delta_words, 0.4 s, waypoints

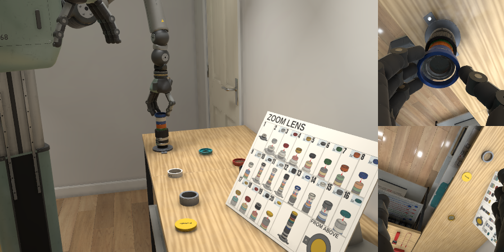R -256 14 1001, 0 100 0, 77 0 64, 126, tips 0 -75 145, 23 74 147, 0 74 147, -23 74 147. L -134 344 1656, -4 100 2, 88 5 -48, 50, tips 0 31 145, 23 -27 146, 0 -36 147, -23 -30 147. Base. Camera 1363, -1 24 97, 100 5 0

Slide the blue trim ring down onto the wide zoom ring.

R right 0 L down 12 tipaway 0 close 15t500491498i500501500m500510498r500504499 B500500500
